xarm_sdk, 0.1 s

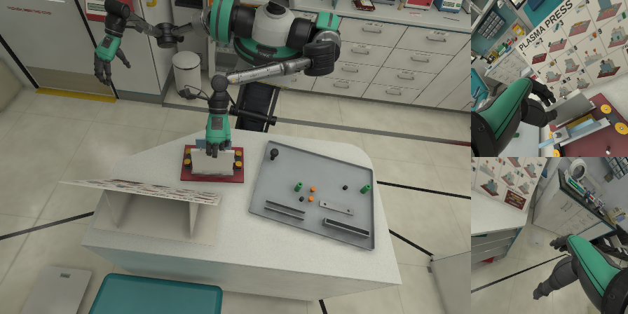R 399 -521 221, -1 0 -100, 98 -20 -1, 96, tips 15 -12 123, 21 106 124, 4 106 125, -13 107 122, -28 104 102. L 598 -69 185, 0 1 -100, -96 -28 0, 13, tips 15 -32 124, 24 -60 125, 6 -60 125, -10 -43 56, -22 -42 51. Base. Camera 1055 84 868, -55 -9 -83, -27 96 8
right.set_servo_cartesian([399.2, -521.0, 221.5, -179.4, 0.3, 78.6])
right.set_gripper_position(850)
right.move_thumb(15.0, -12.1, 123.1)
right.move_index(21.1, 105.7, 124.2)
right.move_middle(4.0, 106.3, 125.3)
right.move_ring(-12.5, 106.7, 121.6)
right.move_little(-28.1, 104.4, 102.2)
left.set_servo_cartesian([598.2, -68.7, 184.9, -179.7, 0.3, -73.7])
left.set_gripper_position(114)
left.move_thumb(14.5, -32.2, 124.5)
left.move_index(24.3, -59.9, 125.0)
left.move_middle(6.3, -60.2, 125.5)
left.move_ring(-10.0, -43.4, 55.6)
left.move_little(-22.0, -42.2, 51.0)
base.move(0.0, 0.0, 0.0)

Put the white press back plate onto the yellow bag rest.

right.set_servo_cartesian([399.0, -521.0, 221.6, -179.4, 0.3, 78.6])
right.move_thumb(14.9, -12.0, 123.1)
left.set_servo_cartesian([598.1, -66.6, 204.5, -179.8, 0.3, -73.7])
left.set_gripper_position(201)
left.move_thumb(14.6, -27.9, 124.5)
left.move_index(24.3, -65.9, 125.0)
left.move_middle(6.3, -65.4, 125.5)
left.move_ring(-10.0, -42.4, 57.6)
left.move_little(-22.1, -42.2, 54.0)
base.move(-0.1, 0.0, 0.0)
